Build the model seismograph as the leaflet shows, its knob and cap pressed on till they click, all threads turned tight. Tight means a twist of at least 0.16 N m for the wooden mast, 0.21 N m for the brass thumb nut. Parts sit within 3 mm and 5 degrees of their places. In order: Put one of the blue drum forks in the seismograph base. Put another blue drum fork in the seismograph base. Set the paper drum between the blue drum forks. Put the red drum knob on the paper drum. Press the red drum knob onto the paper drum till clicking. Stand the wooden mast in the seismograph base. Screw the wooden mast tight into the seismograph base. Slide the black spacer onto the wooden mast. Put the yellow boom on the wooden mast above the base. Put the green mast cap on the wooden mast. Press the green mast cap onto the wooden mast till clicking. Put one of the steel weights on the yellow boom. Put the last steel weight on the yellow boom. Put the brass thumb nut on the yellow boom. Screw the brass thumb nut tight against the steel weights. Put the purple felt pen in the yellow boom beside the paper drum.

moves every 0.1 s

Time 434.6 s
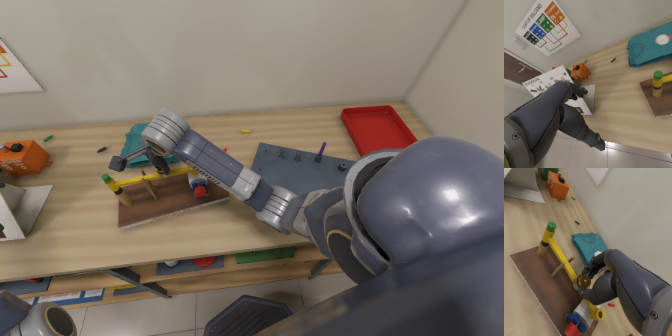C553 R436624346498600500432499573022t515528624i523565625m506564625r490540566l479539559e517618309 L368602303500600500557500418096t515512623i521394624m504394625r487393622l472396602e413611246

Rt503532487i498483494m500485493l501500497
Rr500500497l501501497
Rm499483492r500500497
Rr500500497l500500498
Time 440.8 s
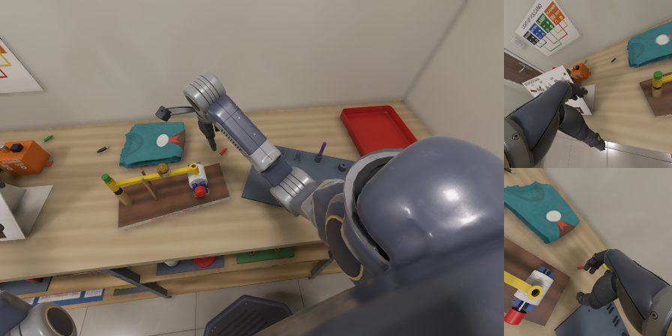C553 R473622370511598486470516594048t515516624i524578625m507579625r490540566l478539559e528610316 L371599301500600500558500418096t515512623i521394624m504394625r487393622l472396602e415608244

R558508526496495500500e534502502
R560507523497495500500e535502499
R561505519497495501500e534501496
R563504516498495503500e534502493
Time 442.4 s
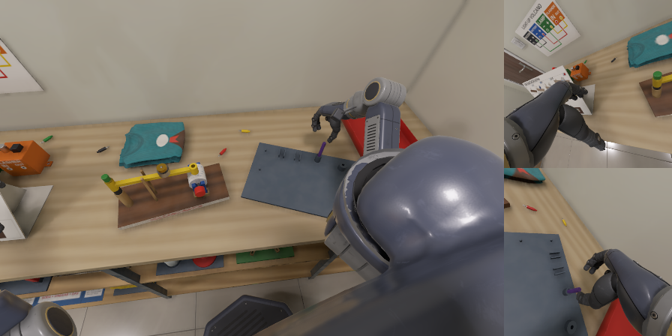C553 R559629384500600499451501587048t515516624i524578625m507579625r490540566l478539559e569617298 L368601304500600500557500418096t515512623i521394624m504394625r487393622l472396602e412611246

R511499496502500500500
R505499497
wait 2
R500499499
hold
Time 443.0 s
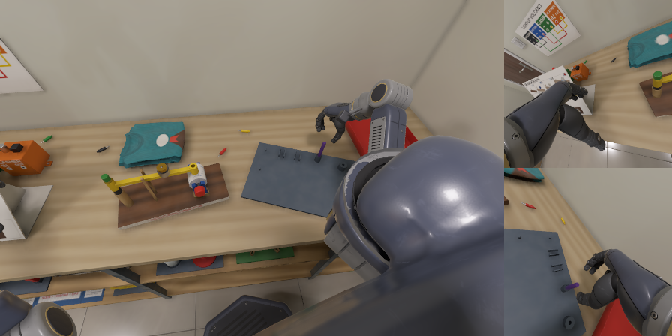C553 R562629383500600500451500587048t515516624i524578625m507579625r490540566l478539559e570617297 L368601304500600500557500418096t515512623i521394624m504394625r487393622l472396602e412610246

hold
R499499499
hold
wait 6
R500507498t500506500i500495500m500496500
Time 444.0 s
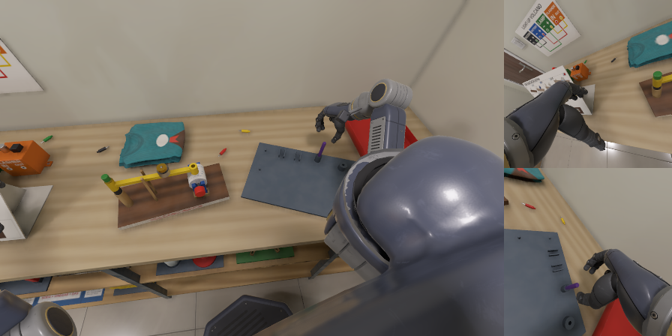C553 R561629383500600500451500587048t515516624i524578625m507579625r490540566l478539559e570617297 L368601304500600500557500418096t515512623i521394624m504394625r487393622l472396602e412610246

R500517498
R500526499t500505500i500495500m500496500
R500531499t500500499i499500500m500499500
R500531499t501508499i499496500m500497500l501500500
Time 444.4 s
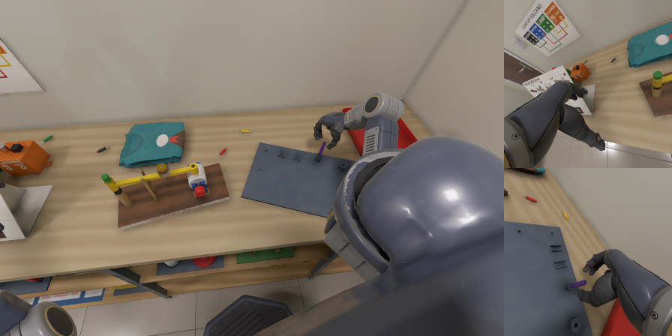C553 R562639383500600499451500587037t515521624i524573625m507574625r490540566l478539559e566621294 L368601304500600500557500418096t515512623i521394624m504394625r487393622l472396602e412610246

R500527499t500501500i500498500
R500520498t500507499i500496499m500496499
R500513498t499497500i501500500m500499500
R500506499
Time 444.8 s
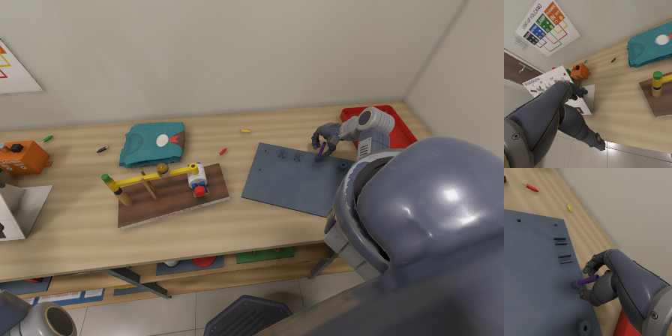C553 R562649383500600499451500587029t515526624i523570625m507571624r490540566l479539559e563623291 L368601304500600500557500418096t515512623i521394624m504394625r487393622l472396602e412610246

Rt500496501m500501501
Ri500501500
hold
Rt500504500i500496500m500496500
Rt500505500m500495500
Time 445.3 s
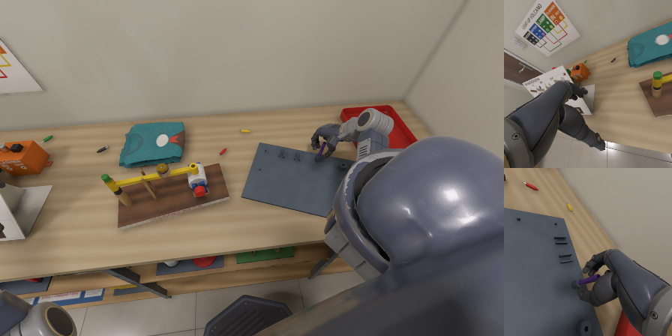C553 R562650383500600500451500587030t515524624i524569625m507570625r490540566l479539559e563623291 L368602304500600500557500418096t515512623i521394624m504394625r487393622l472396602e412610246

Rt500505500i500495500m500495500
Rt500504500i500495500m500495500
Rt500504500i500495500m500495500
Rt500504500i500495500m500495500
